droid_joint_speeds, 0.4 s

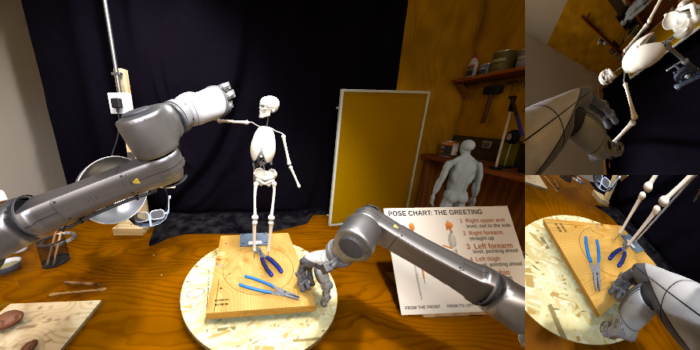R joints 59 53 -41 101 -112 78 -158, 613 -137 85, -8 -3 -100, 86 51 -9, 50, tips 13 18 134, 25 85 135, 6 83 135, -11 84 131. L joints 82 58 -50 108 1 -40 1, 730 130 583, 96 19 23, -11 95 -30, 33, tips 14 -25 135, 25 -73 136, 6 -74 135, -11 -75 131. Torso joints 554. Base. Head 0 15. Camera 144 2 543, 97 0 -26, 0 -100 0

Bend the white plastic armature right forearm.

[0.00, 0.00, 0.00, 0.00, 0.00, 0.00, 0.00, 0.52, 0.000, 0.000, 0.000, 0.000, -0.002, 0.002, 0.000, 0.000, 0.000, 0.000, 0.000, 0.000, 0.04, 0.02, -0.04, 0.01, 0.04, -0.01, -0.05, 0.82, 0.001, -0.003, -0.001, 0.000, 0.000, 0.000, 0.000, 0.000, 0.000, 0.000, 0.000, 0.000, 0.000, 0.000, 0.000, 0.000, 0.00, 0.00]
